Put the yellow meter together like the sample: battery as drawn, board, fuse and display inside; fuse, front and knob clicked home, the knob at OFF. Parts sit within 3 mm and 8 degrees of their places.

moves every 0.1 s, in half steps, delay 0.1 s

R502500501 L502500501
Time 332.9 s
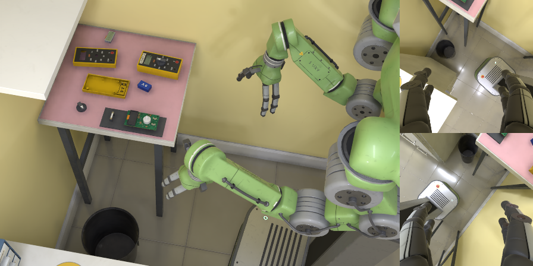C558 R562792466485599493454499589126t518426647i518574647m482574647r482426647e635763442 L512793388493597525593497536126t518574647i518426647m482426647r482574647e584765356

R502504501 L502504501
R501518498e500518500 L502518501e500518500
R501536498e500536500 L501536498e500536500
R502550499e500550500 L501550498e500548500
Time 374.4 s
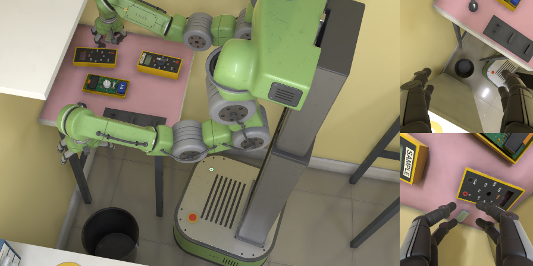C558 R436822548493597524403499475035t518474647i518526647m482526647r482474647e514775517 L434807420493597525593497536126t518574647i518426647m482426647r482574647e509775410

R493500573509554498500
R493506573511554499500e455464531
R495516567510550501500e458468529
R498532548508536502500e471482521
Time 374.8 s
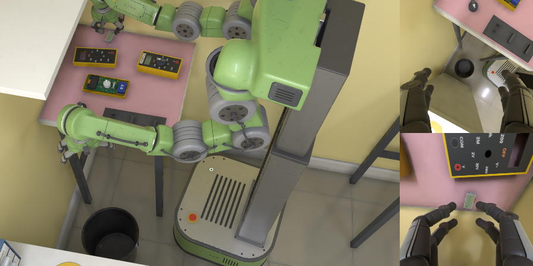C558 R435823563505595531401501513035t518474647i518526647m482526647r482474647e505769523 L434807420493597525593497536126t518574647i518426647m482426647r482574647e509775410

R499540523506518502500
R502528507504506501500
hold
hold
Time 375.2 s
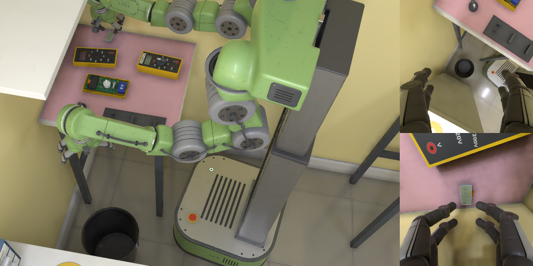C558 R434830568509594533403500526035t518474647i518526647m482526647r482474647e503769524 L434807420493597525593497536126t518574647i518426647m482426647r482574647e509776410

hold
R500514500
R500528500
R502536499
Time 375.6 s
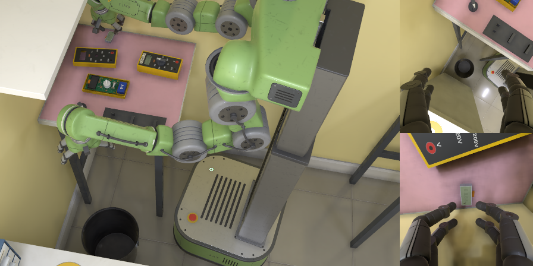C558 R434832568509594533403500526035t518474647i518526647m482526647r482474647e503769524 L434807420493597525593497536126t518574647i518426647m482426647r482574647e509776410

R502530499
R502518499
hold
hold
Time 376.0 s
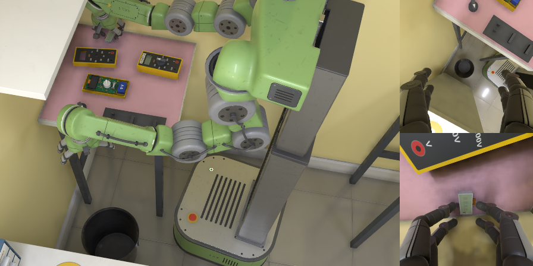C558 R434837568509594533403500526035t518474647i518526647m482526647r482474647e502770524 L434807420493597525593497536126t518574647i518426647m482426647r482574647e509776410

Rt500503500i500496500m500497500r500503500
Rt500505500i500494500m500494500r500505500
Rt500505500i500494500r500505500
Rt500505500i500494500m500494500r500505500
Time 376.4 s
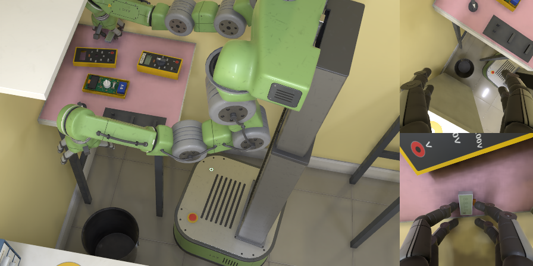C558 R434837567509594533403500526027t518478647i518521647m482522647r482478647e503770524 L434807420493597525593497536126t518574647i518426647m482426647r482574647e509776410

Rt500504499i500493498m500494498r500506498
Rt500516494i500477490m500477491r500523491
Rt500520491i500471486m500472487r500528487
Rt500519492m500479490r500521490
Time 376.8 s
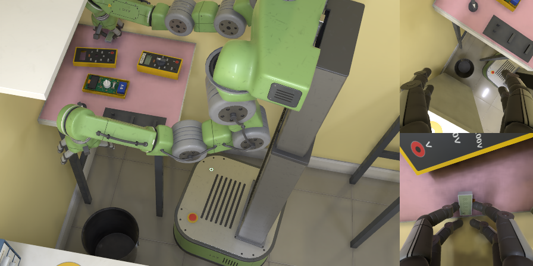C558 R434837567509594533403500526020t518482646i518519647m482505641r482494641e503770524 L434807420493597525593497536126t518574647i518426647m482426647r482574647e509776410

Rt500516494i500473488m500490496r500511496
Rt500513496i500476490m500493498r500507498
Rt500510497i500479492m500496499r500505499
R502496501t500508498i500483494m500499500r500501500
